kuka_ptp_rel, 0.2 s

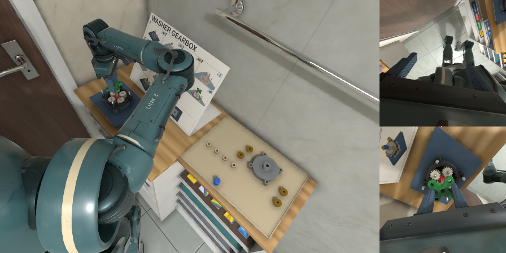R joints 95 26 -98 82 -85 85 -31, 520 -108 116, 0 0 -100, -100 5 0, 37. L joints 167 54 -110 109 -33 115 -119, 240 243 453, 0 0 -100, 0 -100 0, 110. Torso joints 372. Base. Camera -56 -344 679, 57 -7 -82, -2 -100 8

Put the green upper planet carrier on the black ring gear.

R: PTP_REL {A1 -0.28, A2 -0.06, A3 -0.31, A4 0.11, A5 -0.53, A6 -0.37, A7 0.21}
R: GRIP(26.5)
